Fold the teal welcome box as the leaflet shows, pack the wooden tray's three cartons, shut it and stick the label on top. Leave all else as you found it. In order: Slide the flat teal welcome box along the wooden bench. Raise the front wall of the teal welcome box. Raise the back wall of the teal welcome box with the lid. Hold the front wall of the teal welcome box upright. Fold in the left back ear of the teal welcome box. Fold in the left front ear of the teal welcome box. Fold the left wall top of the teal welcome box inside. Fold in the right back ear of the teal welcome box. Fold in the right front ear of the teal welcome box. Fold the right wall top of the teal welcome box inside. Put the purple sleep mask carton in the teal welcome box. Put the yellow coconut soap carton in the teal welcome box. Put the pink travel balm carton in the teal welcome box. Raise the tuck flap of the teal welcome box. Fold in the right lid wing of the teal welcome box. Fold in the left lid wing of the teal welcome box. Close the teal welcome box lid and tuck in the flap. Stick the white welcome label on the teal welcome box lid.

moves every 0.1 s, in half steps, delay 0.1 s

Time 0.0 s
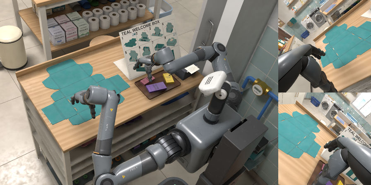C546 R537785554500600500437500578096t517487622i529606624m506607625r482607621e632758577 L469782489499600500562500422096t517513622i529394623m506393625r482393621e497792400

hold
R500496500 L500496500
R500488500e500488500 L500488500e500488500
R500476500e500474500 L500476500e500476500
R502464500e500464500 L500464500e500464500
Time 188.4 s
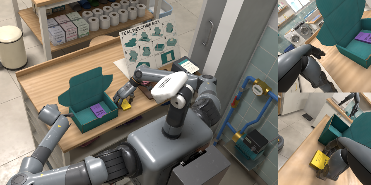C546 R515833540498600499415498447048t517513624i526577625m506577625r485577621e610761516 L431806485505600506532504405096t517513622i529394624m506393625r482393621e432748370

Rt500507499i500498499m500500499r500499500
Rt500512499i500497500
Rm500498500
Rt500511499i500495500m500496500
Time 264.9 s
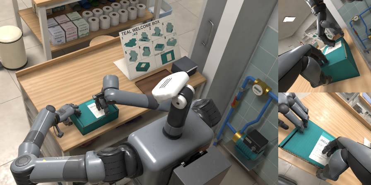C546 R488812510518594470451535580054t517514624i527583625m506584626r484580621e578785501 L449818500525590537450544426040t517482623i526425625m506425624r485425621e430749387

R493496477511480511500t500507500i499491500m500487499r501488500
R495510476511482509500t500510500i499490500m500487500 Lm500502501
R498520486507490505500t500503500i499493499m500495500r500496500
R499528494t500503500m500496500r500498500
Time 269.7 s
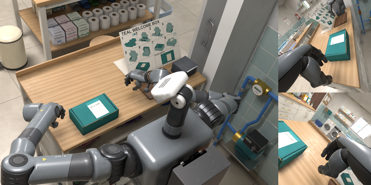C546 R522795540480597516424474560026t517526623i525568625m506568625r486568621e637769497 L435793476503600508468509406040t517482623i526425625m506425624r485425621e433717368

hold
hold
L502500500
hold
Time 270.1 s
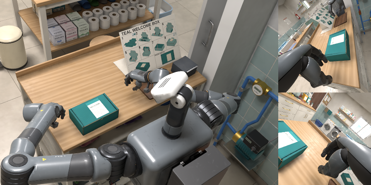C546 R521795540480597516424474560026t517526623i525568625m506568625r486568621e637769497 L435793476503600508468509406040t517482623i526425625m506425624r485425621e433717368

hold
hold
hold
hold
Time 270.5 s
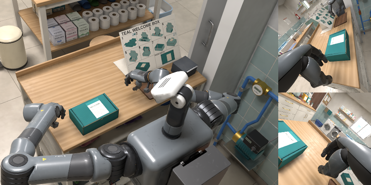C546 R522795540480597516424474560026t517526623i525568625m506568625r486568621e637769497 L435793476503600508468509406040t517482623i526425625m506425624r485425621e433717368

hold
hold
hold
hold
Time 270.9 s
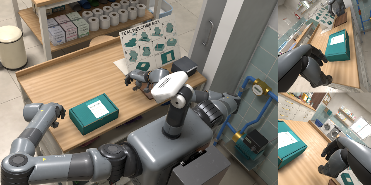C546 R522795540480597516424474560026t517526623i525568625m506568625r486568621e637769497 L435793476503600508468509406040t517482623i526425625m506425624r485425621e433717368

done
